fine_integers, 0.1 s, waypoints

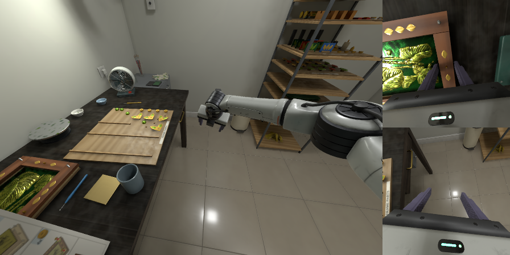R 688 -21 86, 52 0 -85, -22 -97 -14, 96. L 46 697 44, 0 0 -100, -100 1 0, 52. Base. Camera 154 12 528, 75 10 -65, 14 -99 0
68840,-2089,8624,-29304,3806,-8289,9606,4551,69734,4397,22098,-22293,-36,5157,0,0,0

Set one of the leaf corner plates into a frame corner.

68835,-2096,8725,-29202,3820,-8259,9606,5998,68935,7360,22155,-22353,38,6457,62,2,-1
